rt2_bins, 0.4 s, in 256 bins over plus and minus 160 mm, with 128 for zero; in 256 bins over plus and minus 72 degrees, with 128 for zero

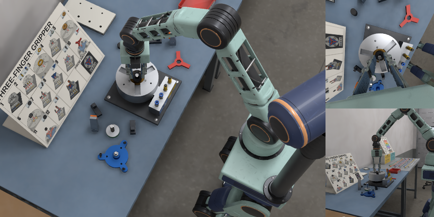R 520 -53 130, -1 0 -100, -86 -51 0, 29. Base. Camera 49 682 1849, 17 -35 -92, -89 -47 1

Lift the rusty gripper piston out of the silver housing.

0 128 128 124 128 128 128 202 128 128 128
